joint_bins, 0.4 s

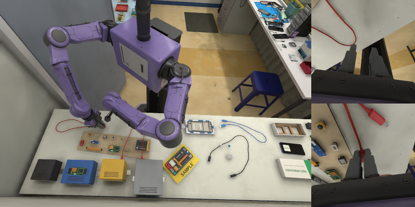R joints 112 7 40 94 -27 -43 -65, 439 2 43, -16 25 -95, -84 -55 0, 11. L joints 93 35 71 125 72 94 47, 289 79 95, -30 6 -95, -19 -98 0, 31. Torso joints 787. Base. Camera 522 463 931, -41 -31 -86, -66 75 4

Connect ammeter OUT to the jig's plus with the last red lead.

137 155 132 109 148 83 112 0 122 84 133 65 138 133 106 83 128 128 128 128
